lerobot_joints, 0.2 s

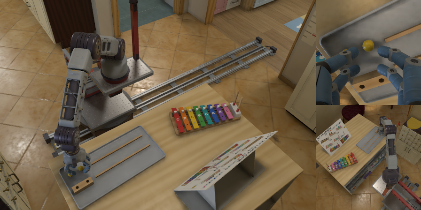R joints 43 46 78 0 56 -112, 800 -452 50, 1 0 -100, 35 94 0, 31, tips 18 -23 146, 18 24 147, -18 23 146, -18 -23 146. Torso joints 333. Base. Camera 1509 -539 1204, -54 39 -75, 56 83 2
{"j1.pos": 42.6, "j2.pos": 46.1, "j3.pos": 77.8, "j4.pos": 0.3, "j5.pos": 55.8, "j6.pos": -112.0, "grip.pos": 24, "thumb_x.pos": 18.0, "thumb_y.pos": -22.9, "thumb_z.pos": 146.5, "index_x.pos": 18.4, "index_y.pos": 23.6, "index_z.pos": 146.7, "middle_x.pos": -18.4, "middle_y.pos": 23.3, "middle_z.pos": 146.3, "ring_x.pos": -18.4, "ring_y.pos": -23.5, "ring_z.pos": 146.4, "t1.pos": 333.1, "forward.pos": 0.0, "left.pos": 0.0, "turn_left.pos": 0.0}

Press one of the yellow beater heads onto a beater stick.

{"j1.pos": 42.5, "j2.pos": 47.1, "j3.pos": 78.3, "j4.pos": 0.3, "j5.pos": 54.4, "j6.pos": -112.0, "grip.pos": 25, "thumb_x.pos": 18.0, "thumb_y.pos": -22.5, "thumb_z.pos": 146.5, "index_x.pos": 18.4, "index_y.pos": 24.0, "index_z.pos": 145.9, "middle_x.pos": -18.4, "middle_y.pos": 23.5, "middle_z.pos": 146.2, "ring_x.pos": -18.4, "ring_y.pos": -23.2, "ring_z.pos": 146.4, "t1.pos": 333.1, "forward.pos": 0.0, "left.pos": 0.0, "turn_left.pos": 0.0}
